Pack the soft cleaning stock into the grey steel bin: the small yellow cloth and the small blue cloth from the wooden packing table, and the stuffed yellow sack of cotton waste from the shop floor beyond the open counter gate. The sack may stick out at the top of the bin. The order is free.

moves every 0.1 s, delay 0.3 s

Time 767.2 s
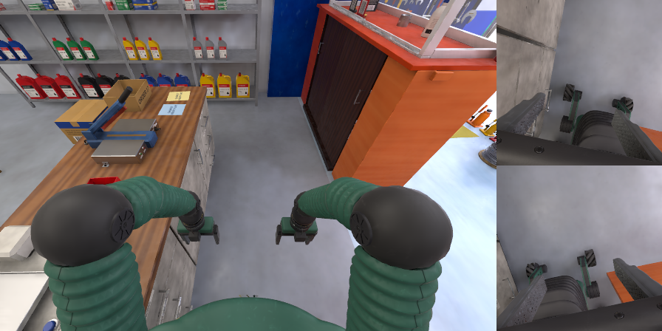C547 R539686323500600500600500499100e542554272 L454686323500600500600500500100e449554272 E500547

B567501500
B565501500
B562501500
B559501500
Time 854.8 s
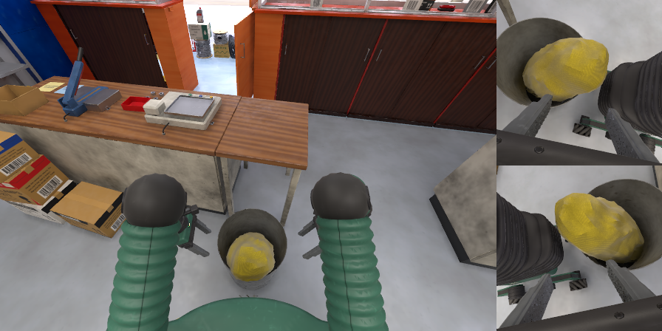C547 R550689320454588491501511599080e538571296 L458688322547588496506492401080e460566291 E500547

R500499499
hold
hold
hold
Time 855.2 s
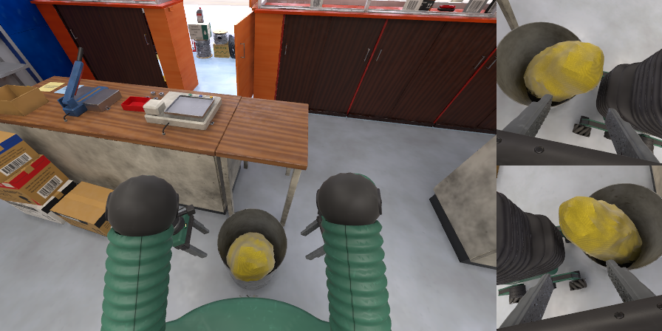C547 R551685318453588492501510599080e538568293 L457685320548588496506493400080e459563287 E500547

hold
hold
hold
hold
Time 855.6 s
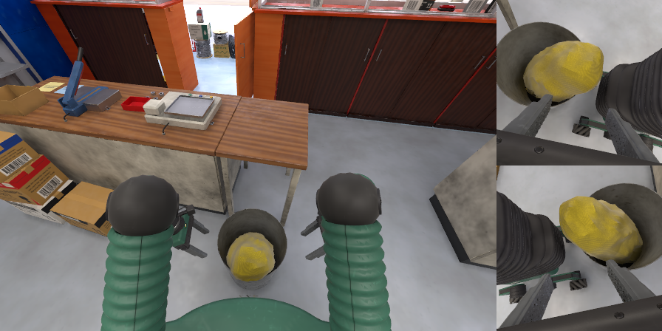C547 R551685318453588491501510599080e538568293 L457685320548588496506492400080e459563288 E500547

hold
hold
hold
hold
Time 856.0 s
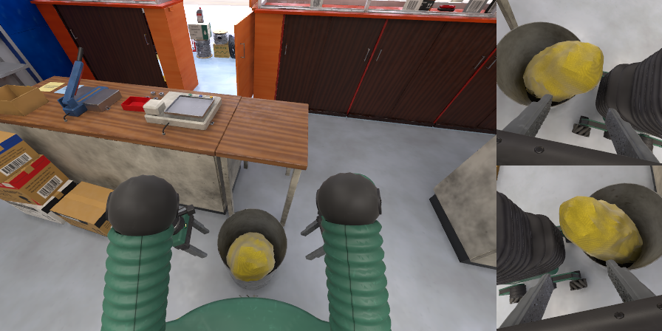C547 R551685318453588491501510599080e538568293 L457685320548588496506492400080e459563288 E500547

done
